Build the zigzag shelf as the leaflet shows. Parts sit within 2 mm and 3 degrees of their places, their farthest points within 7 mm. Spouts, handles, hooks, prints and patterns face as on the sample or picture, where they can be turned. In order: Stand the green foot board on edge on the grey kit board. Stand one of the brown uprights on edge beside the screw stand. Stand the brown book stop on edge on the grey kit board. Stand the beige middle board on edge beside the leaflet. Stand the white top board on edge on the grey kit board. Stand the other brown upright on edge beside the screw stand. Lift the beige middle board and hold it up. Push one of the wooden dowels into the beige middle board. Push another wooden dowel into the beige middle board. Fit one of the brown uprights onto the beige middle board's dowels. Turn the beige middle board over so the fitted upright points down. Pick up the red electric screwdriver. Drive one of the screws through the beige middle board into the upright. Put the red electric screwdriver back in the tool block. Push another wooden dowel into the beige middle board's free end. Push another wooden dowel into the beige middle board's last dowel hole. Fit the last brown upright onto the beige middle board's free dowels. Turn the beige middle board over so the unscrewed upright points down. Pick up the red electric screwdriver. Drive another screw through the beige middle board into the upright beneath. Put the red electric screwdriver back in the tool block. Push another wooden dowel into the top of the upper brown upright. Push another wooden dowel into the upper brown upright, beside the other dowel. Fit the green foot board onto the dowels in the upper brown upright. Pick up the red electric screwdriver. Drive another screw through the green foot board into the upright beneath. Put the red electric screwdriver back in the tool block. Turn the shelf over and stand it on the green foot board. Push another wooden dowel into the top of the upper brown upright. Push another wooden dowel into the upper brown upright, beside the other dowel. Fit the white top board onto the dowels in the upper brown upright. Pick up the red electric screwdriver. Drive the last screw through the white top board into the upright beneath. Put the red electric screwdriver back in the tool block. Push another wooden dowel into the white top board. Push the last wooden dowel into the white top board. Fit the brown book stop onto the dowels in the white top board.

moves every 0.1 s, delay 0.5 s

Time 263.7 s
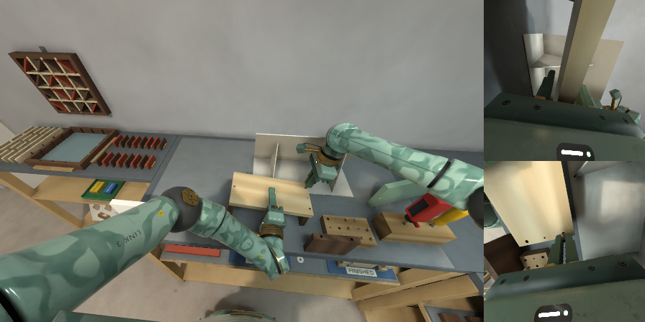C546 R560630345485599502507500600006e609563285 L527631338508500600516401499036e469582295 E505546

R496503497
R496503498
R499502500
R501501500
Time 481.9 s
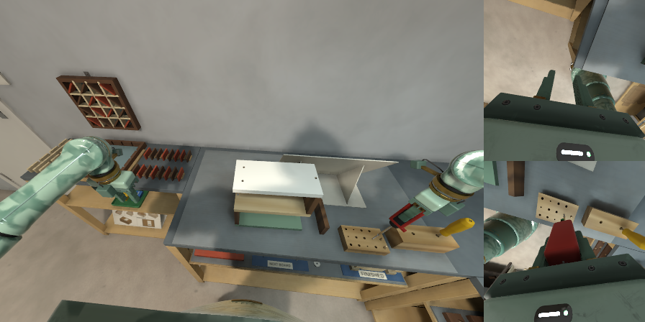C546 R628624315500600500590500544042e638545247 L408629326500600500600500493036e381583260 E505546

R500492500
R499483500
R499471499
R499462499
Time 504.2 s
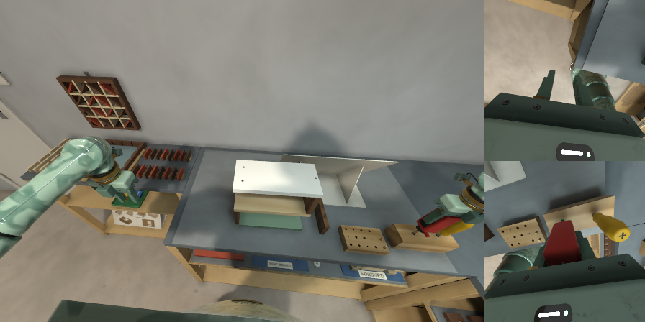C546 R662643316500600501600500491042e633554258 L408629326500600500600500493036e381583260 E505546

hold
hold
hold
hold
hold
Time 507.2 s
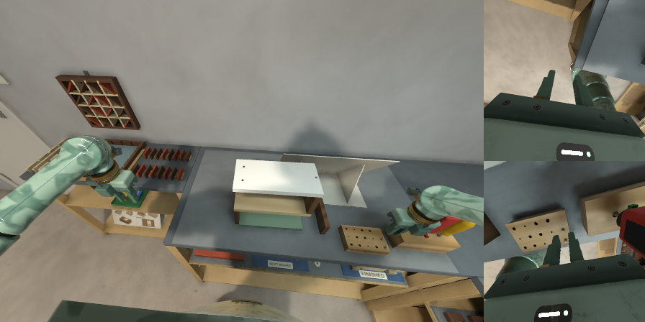C546 R635661314499600501600501492017e632558259 L408628326500600500600500493036e380582260 E505546

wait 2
R499507499
R498514498499499499500
R497519498
R497520498
R499516499
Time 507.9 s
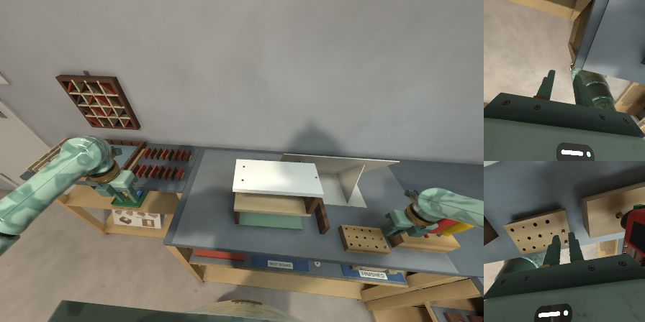C546 R635662314500600501600500492017e632558259 L408628326500600500600500493036e380582260 E505546

R500511499
R500506500
hold
hold
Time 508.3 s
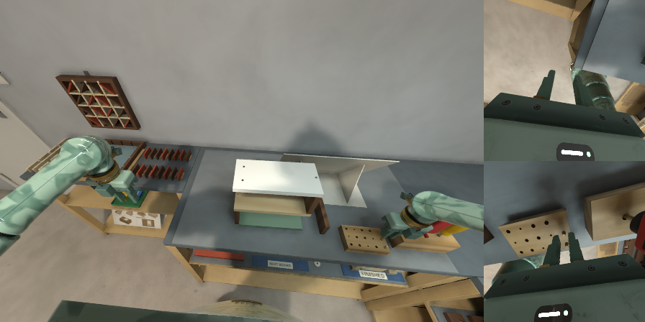C546 R634668314500600500600500493017e629563262 L408628326500600500600500493036e380582260 E505546

R500499500500500500483
hold
hold
hold
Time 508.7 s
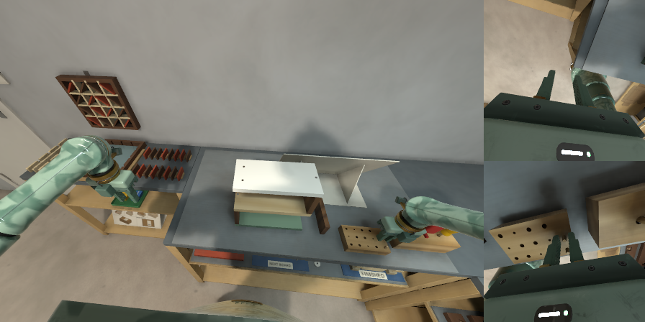C546 R634672314500600500600500493017e628565263 L408628326500600500600500493036e380582260 E505546

hold
hold
R500496499
R500491499
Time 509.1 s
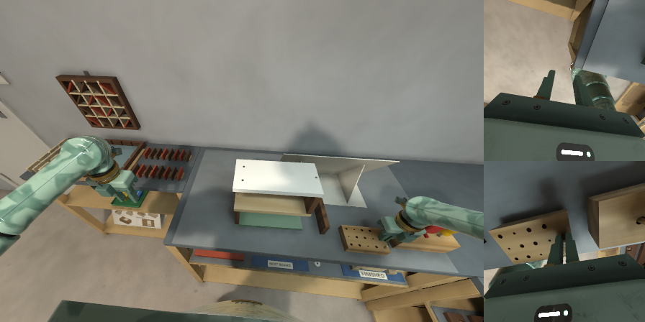C546 R634672314500600500600500493006e628565263 L408628326500600500600500493036e380582260 E505546

R498483500
R496476500
R491468502500499500500e509479492
R485462503499497500500e508476493
R479457505499496501500
R475454506499495501500
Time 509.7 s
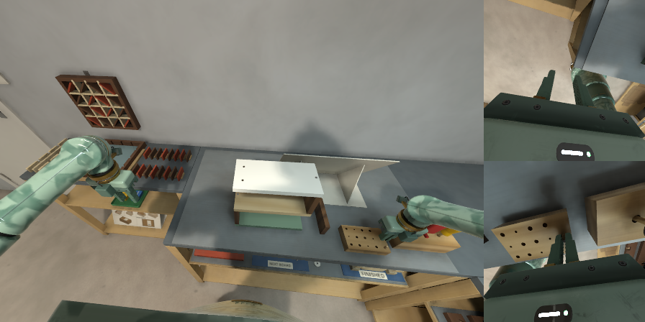C546 R634667314500600500600500493006e629563261 L408628326500600500600500493036e380582260 E505546

R473453507500495500500
R472452508500495500500
R472452508499495501500
R472452508499495501500
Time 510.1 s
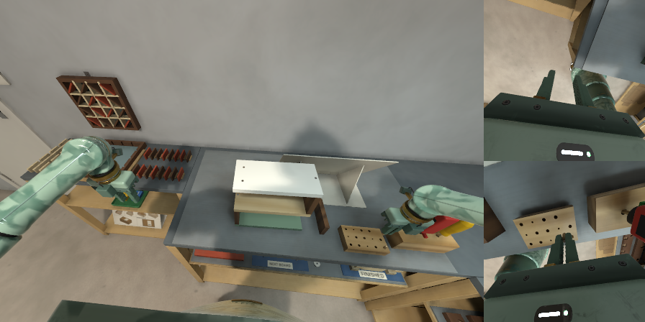C546 R628654315500600500600500497006e633554258 L408629326500600500600500493036e381583260 E505546

R472451508500495500500
R472452508500495500500
R470455509499494501500e496483512
R467461510499493501500
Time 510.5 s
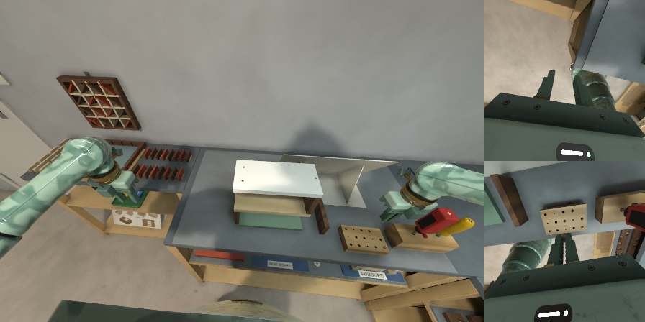C546 R617634319501600500600499504006e635547255 L408629326500600500600500493036e381583260 E505546

R463470512499492500500
R458480513500490500500
R452490515500487500500
R448496516500486500500
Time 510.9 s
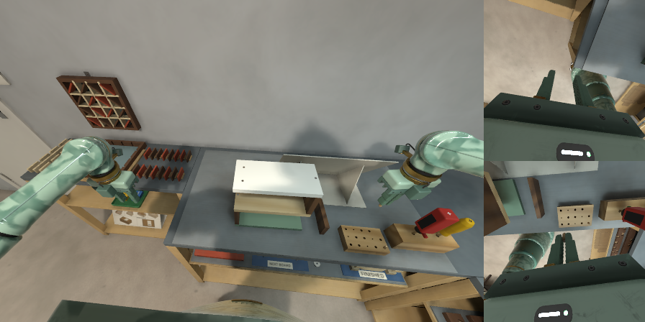C546 R605614322500600501599500511006e635541258 L408629326500600500600500493036e381583260 E505546

R447500517500486500500
R448500517501486500500
R448499517501486500500
R448499516501486501500
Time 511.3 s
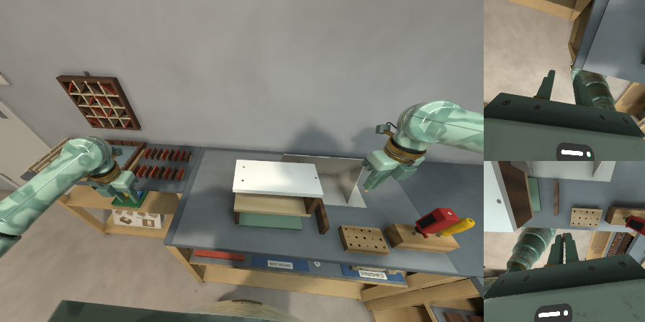C546 R587604328500600500597500526006e629536269 L408629326500600500600500493036e381583260 E505546

R447499516500486501500
R447499517500486500500
R447499518501486500500
R448500517501487500500
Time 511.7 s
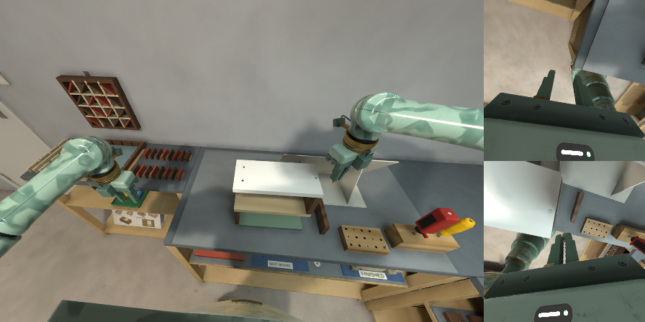C546 R565604335501600500589499545006e616536284 L408629326500600500600500493036e381583260 E505546

R448501517501488500500
R447500517501488501500
R447501517501489501500
R449501517501491500500
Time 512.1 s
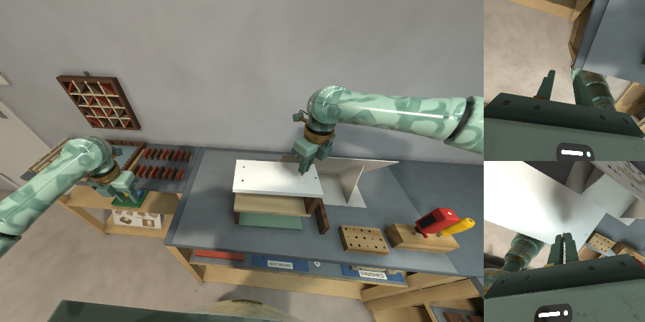C546 R539604342500600500576500565006e599537297 L408629326500600500600500493036e381583260 E505546

R452501517501492500500
R458501514501492500500
R469501510501494501500
R481500507502497501500
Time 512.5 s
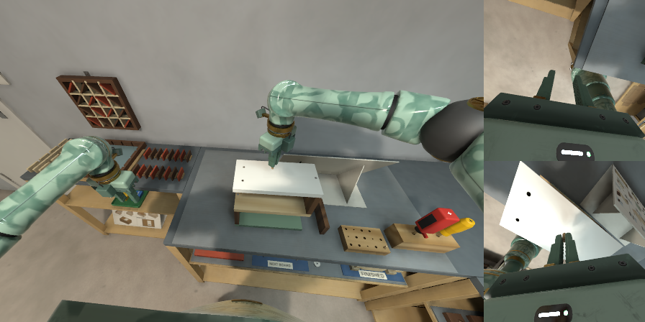C546 R516605349500600500565500576006e577539304 L408629326500600500600500493036e381582260 E505546

R492500504501499500500
hold
hold
hold
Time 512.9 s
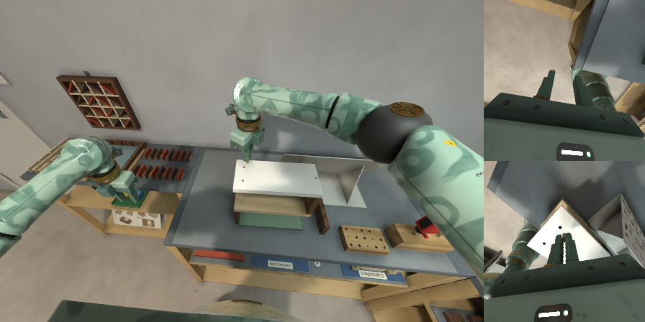C546 R501605353500600500557500582006e556542305 L408629326500600500600500493036e381583260 E505546

hold
hold
hold
R503502498
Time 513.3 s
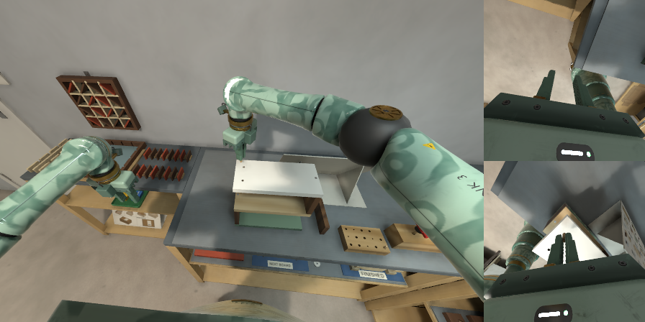C546 R499605354500600501556499583006e553543305 L408629326500600500600500493036e381583260 E505546

R506504495
R507506494
R506508495e508500501
R503509497
R501508499
R500507499
R500505499
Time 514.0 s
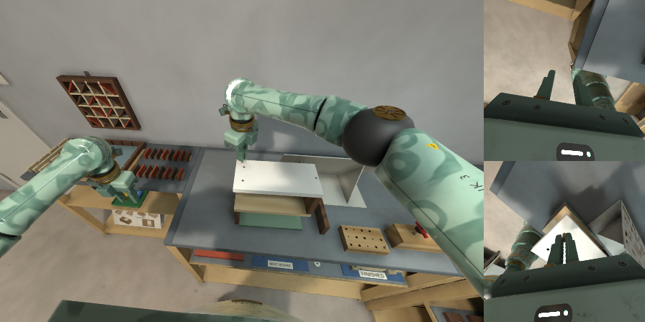C546 R501607353500600501556499583006e556543305 L408629326500600500600500493036e381583260 E505546

R501503500
hold
hold
R500500500
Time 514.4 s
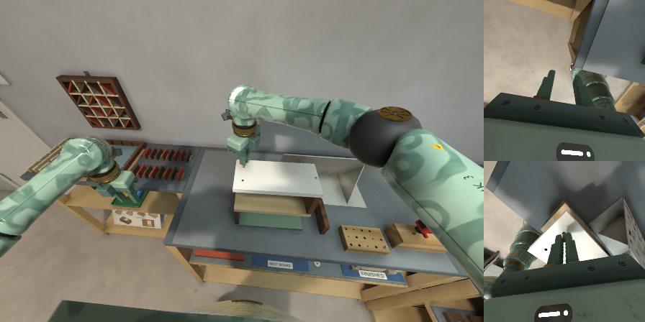C546 R502610352500600501556500583006e557544306 L408629326500600500600500493036e381582260 E505546

hold
hold
hold
hold
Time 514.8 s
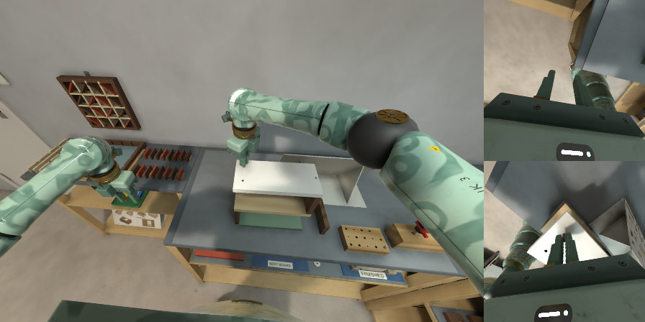C546 R501611352500600501556499583006e557545306 L408629326500600500600500493036e381582260 E505546

R500500500
hold
hold
R500499500500500500511
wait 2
R500500499
R500498499
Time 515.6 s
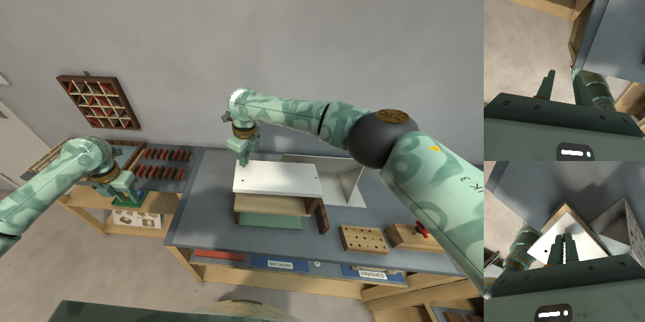C546 R501611352500600501556499583006e557545305 L408629326500600500600500493036e381582260 E505546

R501491499
R501485500
R501489500
hold
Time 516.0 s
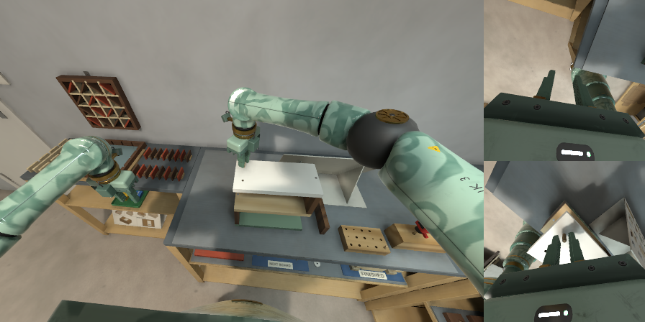C546 R501611352500600501556500583017e557545305 L408629326500600500600500493036e381582260 E505546

R500499499
R500499499500499500483
hold
R501500500500500500500
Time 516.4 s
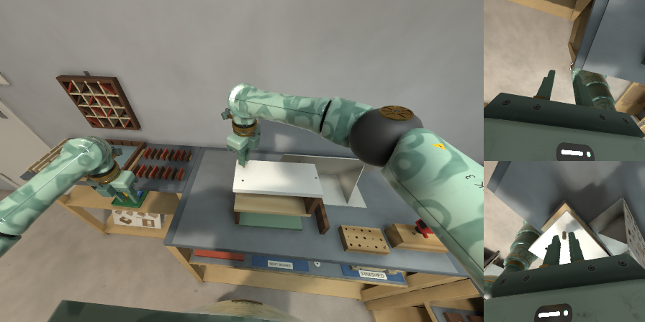C546 R501607352500600501556499583017e557542306 L408629326500600500600500493036e381582260 E505546

hold
hold
R500502499
R500505499
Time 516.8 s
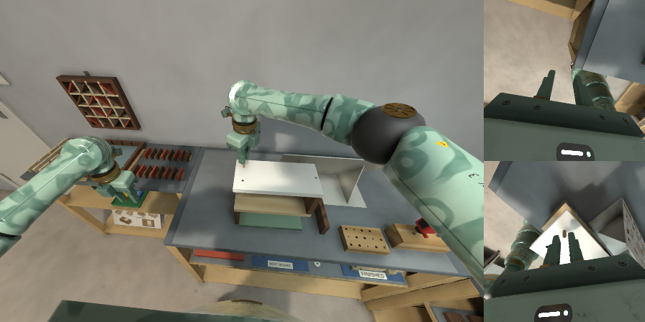C546 R501606352500600501556500583000e558542306 L408629326500600500600500493036e381582260 E505546

R500508500
R500509500
R500509500
R500511499
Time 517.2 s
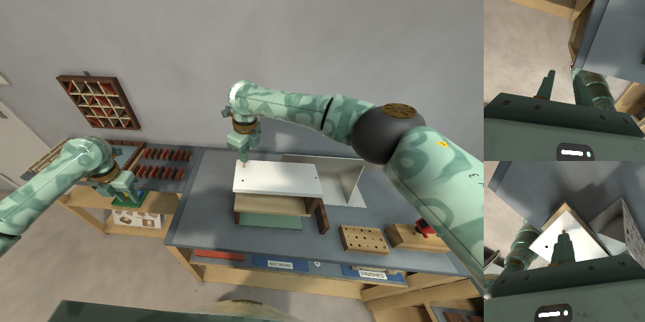C546 R502607352500600501556500583000e558542306 L408629326500600500600500493036e381582260 E505546

R501512500
R501512500
hold
hold
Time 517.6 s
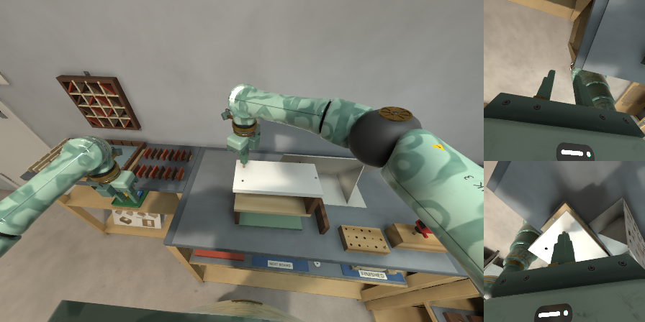C546 R502609352500600501556499583000e557544306 L408629326500600500600500493036e381582260 E505546

hold
R501504499
R502499500
R505491498500501500500
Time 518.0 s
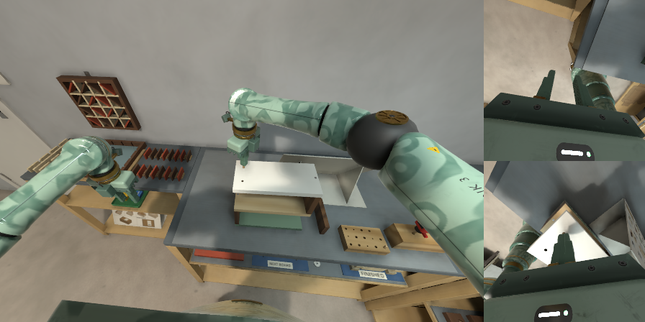C546 R501611353500600501556499583000e557545306 L408629327500600500600500493036e381583261 E505546

R511483497500502500500
R521480492500504500500
R532483487500507500510
R542489484500510500509
R549495481499512500500
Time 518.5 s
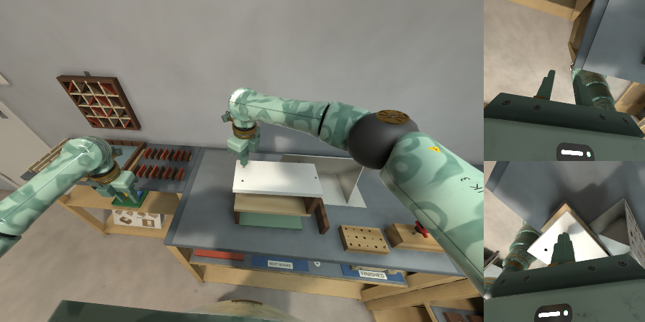C546 R502610352500600501556500583000e558544306 L408629326500600500600500493036e381582260 E505546

R552498480499513500500
R552499480499513500509
R552500480499513500500
R552501480499513500500
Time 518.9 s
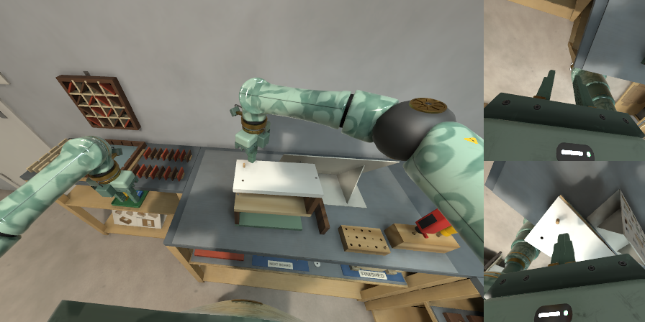C546 R512603349500600501562499578009e574538305 L408629326500600500600500493036e381582260 E505546

R552500480499513500500
R553500480499513500500
R553500480499513500500
R552500480499513500500
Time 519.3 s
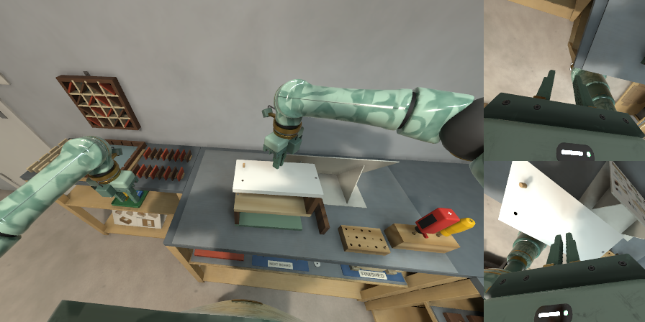C546 R533602341500600501575499566017e596536298 L408629326500600500600500493036e381582260 E505546

R551500480499513500500
R552501480500513500500
R552501481500513500500
R551501481499513500500
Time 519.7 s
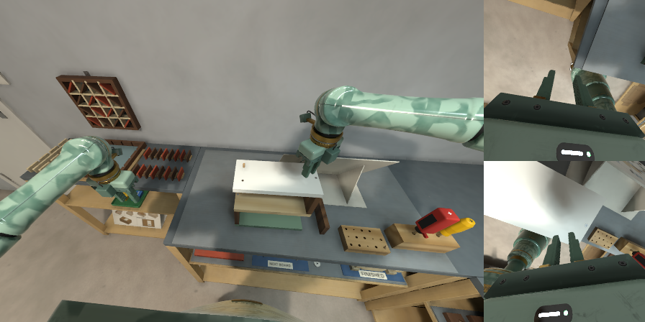C546 R556602334499600501586500550017e614535286 L408629326500600500600500493036e381582260 E505546

R549503481499512500500
R546509482499511499500
R541519485500510499500
R536528487500508500500
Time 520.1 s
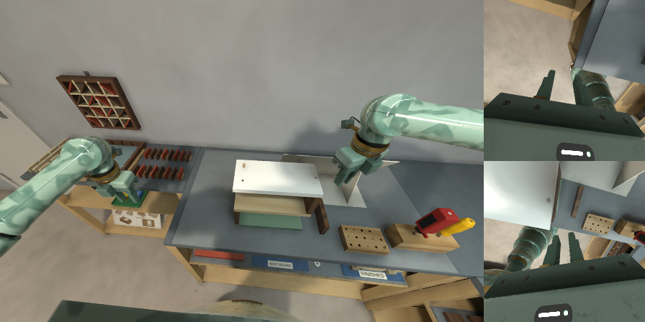C546 R578602326499600501594500533017e628536270 L408629326500600500600500493036e381582260 E505546

R531537489500506500500
R527544491500505500500e503509490
R525546491500505499500
R526546491500505499500
